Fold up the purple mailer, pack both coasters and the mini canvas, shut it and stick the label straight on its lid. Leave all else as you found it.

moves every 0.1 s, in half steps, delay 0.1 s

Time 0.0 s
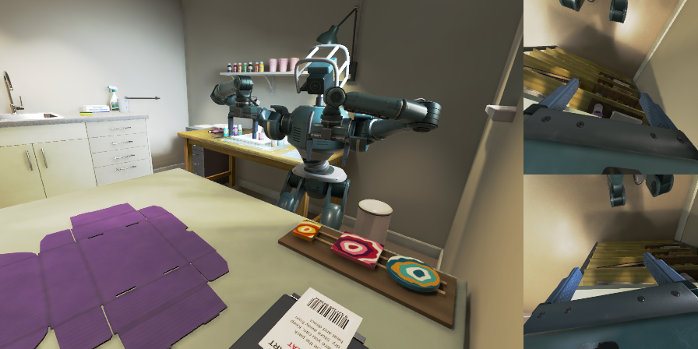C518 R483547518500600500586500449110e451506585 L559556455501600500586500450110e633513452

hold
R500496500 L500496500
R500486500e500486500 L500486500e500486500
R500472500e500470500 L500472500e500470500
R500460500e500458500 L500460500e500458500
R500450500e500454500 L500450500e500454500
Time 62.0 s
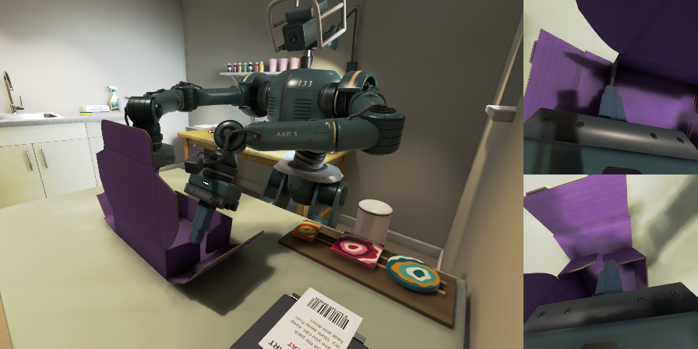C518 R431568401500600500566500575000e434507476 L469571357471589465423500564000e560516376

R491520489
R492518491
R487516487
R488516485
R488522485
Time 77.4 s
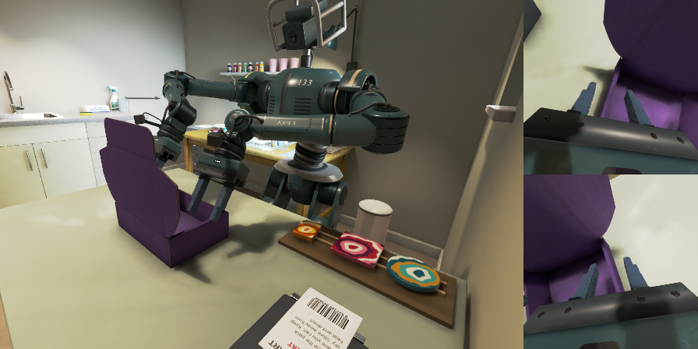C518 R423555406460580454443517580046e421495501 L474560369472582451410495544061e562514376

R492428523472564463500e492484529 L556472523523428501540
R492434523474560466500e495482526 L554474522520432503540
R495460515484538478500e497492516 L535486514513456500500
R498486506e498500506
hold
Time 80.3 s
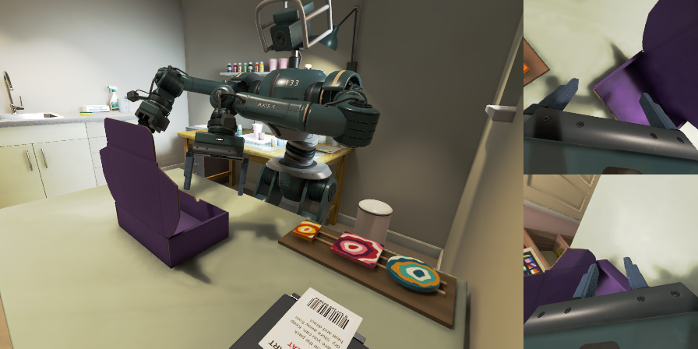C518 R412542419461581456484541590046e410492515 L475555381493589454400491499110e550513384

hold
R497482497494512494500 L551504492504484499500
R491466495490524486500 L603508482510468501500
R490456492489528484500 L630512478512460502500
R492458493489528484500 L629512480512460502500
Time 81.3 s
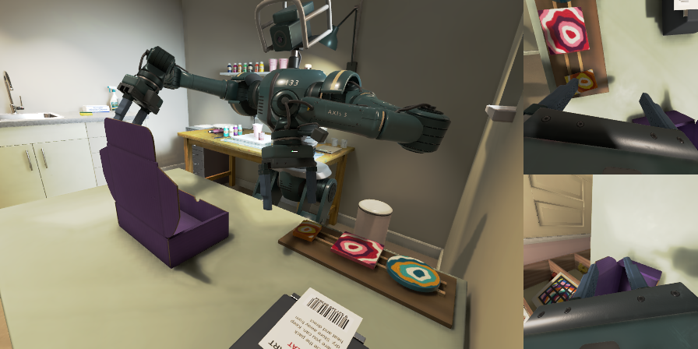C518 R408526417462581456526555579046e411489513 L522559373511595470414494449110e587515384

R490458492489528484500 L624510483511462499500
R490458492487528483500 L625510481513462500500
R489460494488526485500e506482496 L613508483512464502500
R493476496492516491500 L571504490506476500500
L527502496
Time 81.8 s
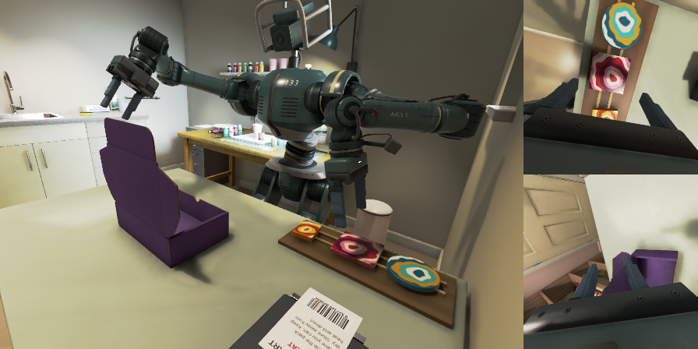C518 R406515415463582457553557563046e412485511 L554561369518597485437500422110e616508397

R498502499
hold
L501504498
L505528491
L509554486
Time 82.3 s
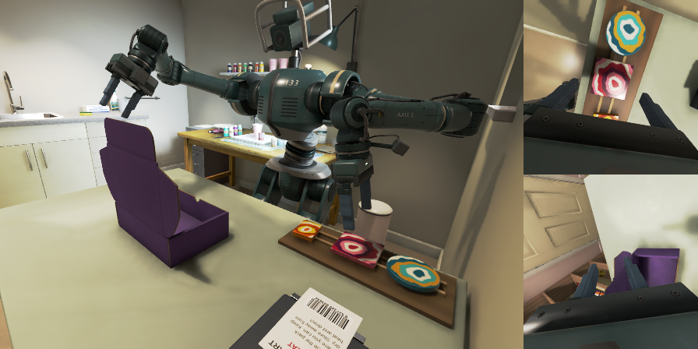C518 R406515415463582456553557563046e412485511 L555562368519597485438500422110e616508397

L510570489
L506568494
L501554496
L500536500500500500474
L500518500
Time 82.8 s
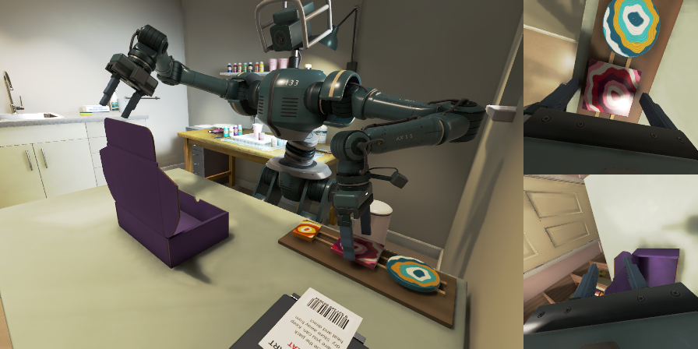C518 R406515415463582456553557563046e412485511 L556578366519597485438500422110e616511397

hold
hold
hold
hold
L500490500499502502492
L498446499
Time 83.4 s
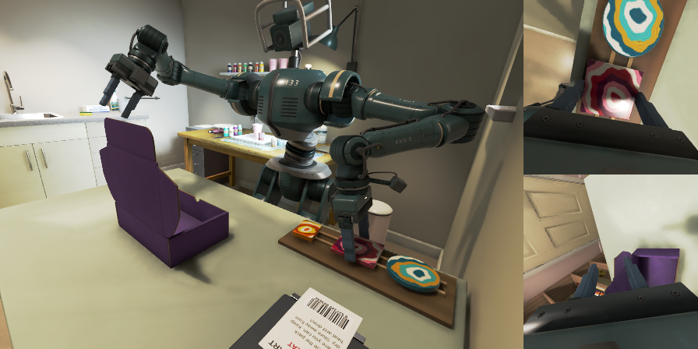C518 R406515415463582456553557563046e412485511 L556579366519597485437500422089e616511397

L489404502500504500500
L454406510500518500500e475490481
L414438517501536498500e441508461
L388470519501548498500e421516452
L374492523500554500500e408524454
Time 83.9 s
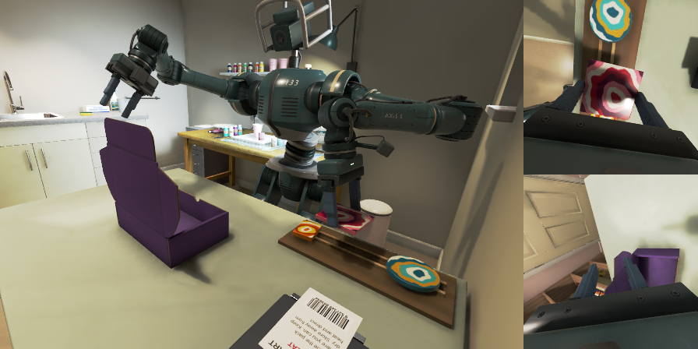C518 R406515415463582456553557563046e412485511 L541561369515597481421500439089e607511391

L372498524500556500500e400526460
L371500526500554500500e395522467
L373500525499554502500e396516476
L373500527499554502500e398510483
L373498525499554502500e396508490
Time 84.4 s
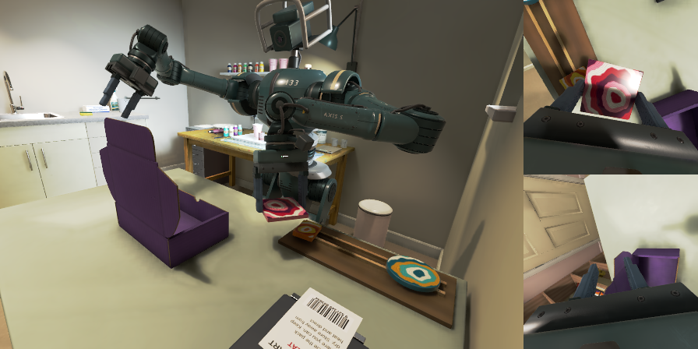C518 R406515415463582456553557563046e412485511 L510561375505597477402500480089e584515384

L371498526499556502500e396502497
L371500526499556502500
L373500527499554502500
L373498527500554500500
L373498527500554500500
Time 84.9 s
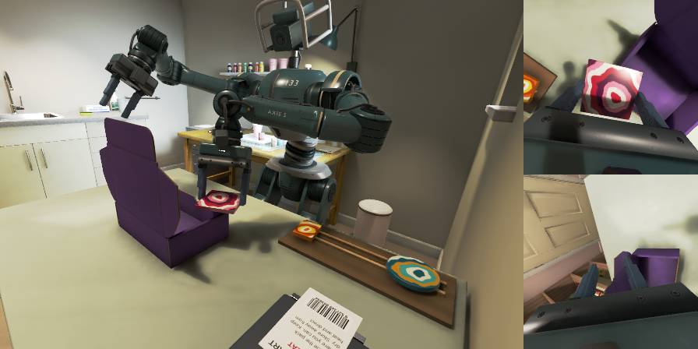C518 R406515415463582456553557563046e412485511 L476561382493597477405500530089e557516384

L373500527499554502500
L382500526499552502500
L425500517499534502500
L473498506
hold
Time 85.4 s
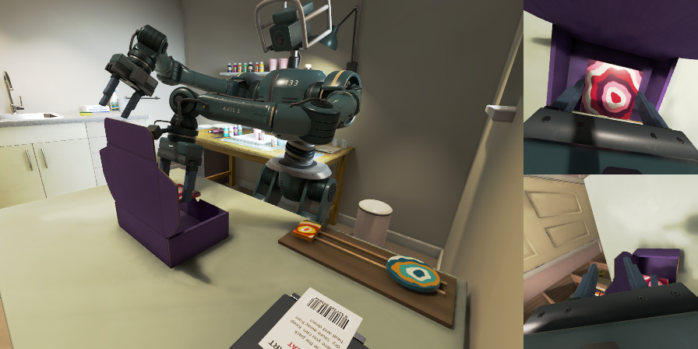C518 R405515415463582456553557563046e412485511 L449561389485597481424501565089e532514392

hold
hold
hold
L500536500
L500574500
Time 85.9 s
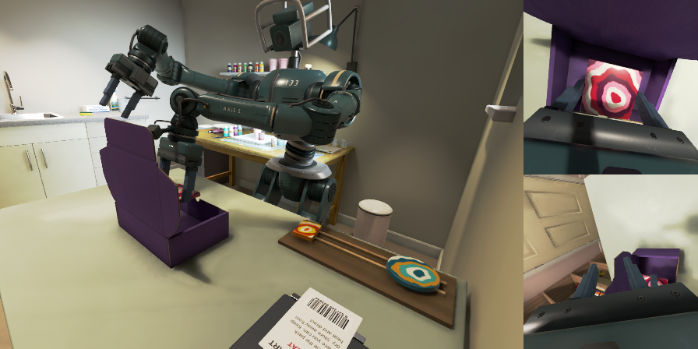C518 R406515415463582456553557563046e412485511 L449563388484597482424500565089e533516392

L500594500
L500584500
L500564500
L500538500500500500512
L500518500500500500500
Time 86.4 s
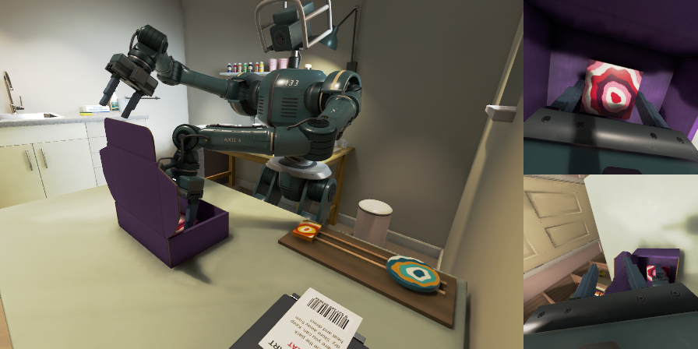C518 R406515415463582456553557563046e412485511 L450582388485597482424500565090e533524394

hold
hold
L502492501
L500448500e501468490
L503402499500498500509
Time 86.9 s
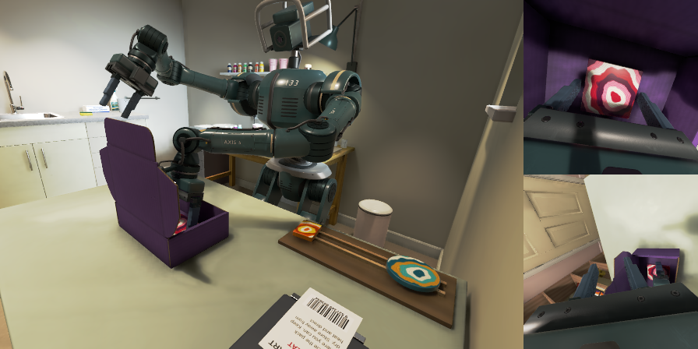C518 R406515415463582456553557563046e412485511 L450581389485597482424500565101e533525394

L524390491500492500500
L554410484500482500500
L587448472500470500500
L611482466500460500500
L623500461502456501500
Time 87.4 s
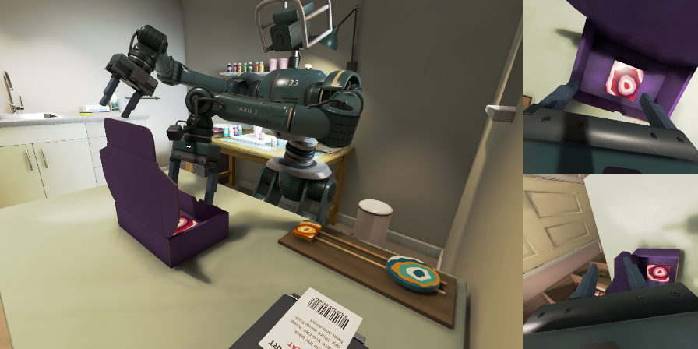C518 R406515415463582456553557563046e412485511 L463560384487597479414500552110e542515388

L625504460503454499500
L627504461501454498500
L627504462501454498500
L627504462500454500500e606490500
L627504462501456498500
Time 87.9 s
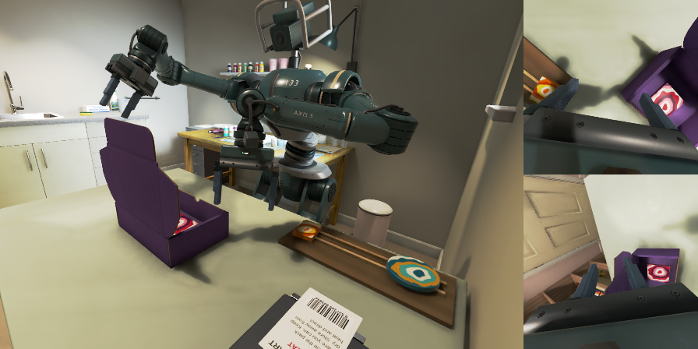C518 R406515415463582456553557563046e412485511 L496560374496597476401499513110e569516382

L627502462501456498500
R500500500 L624502464500456500500
L624502464500456500500
L624502464501456498500
L624502464501454498500
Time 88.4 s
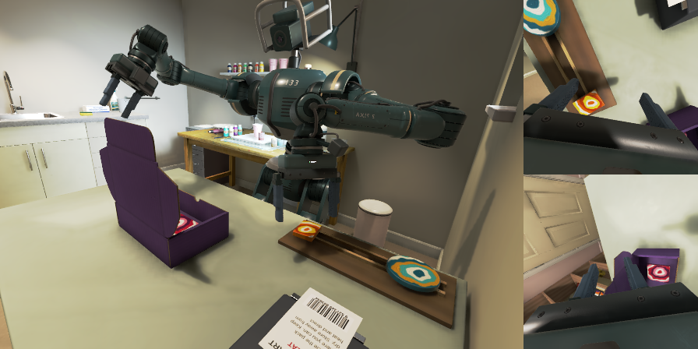C518 R406515415463582456553557563046e412485511 L532561363507597477405500468110e602512389

L624500464500454500500
L626500464500456500500
L623500466500456500500
L623502466500456500500
L615500467500460500500
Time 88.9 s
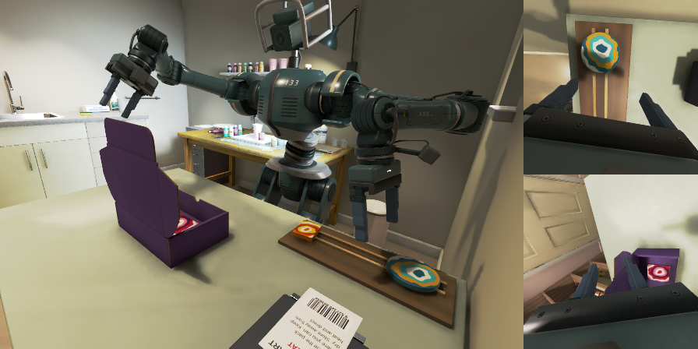C518 R406515415463582456553557563046e412485511 L565561353516597482426499433110e622505401

L572500480501474498500
L526500492
hold
hold
L503528492
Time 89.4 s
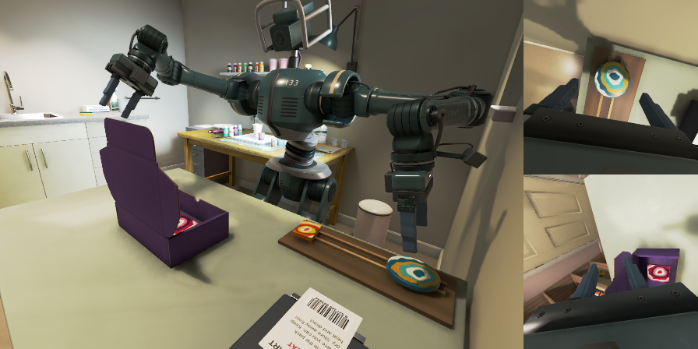C518 R406515415463582456553557563046e412485511 L574561350518597484434500425110e625503404

L506556483
L503572484
L501568492
L499552497
L501536498499500502473
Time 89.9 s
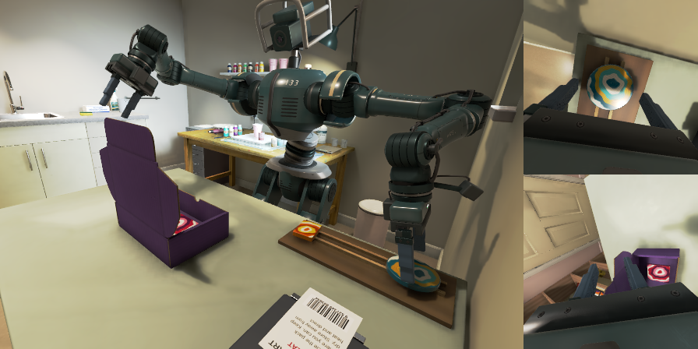C518 R406515415463582456553557563046e412485511 L575576348519597484434500425110e623506402

L500518500
L500506500500500500500
hold
L500498500
hold
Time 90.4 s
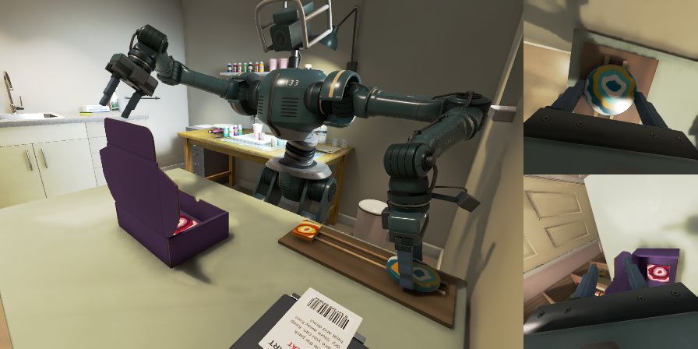C518 R406515415463582456553557563046e412485511 L575579348518597484434500425088e622507402

L500490500
L498448499500500500494
L491406503500502500500
L458406513500514500500
L422436524500528500500
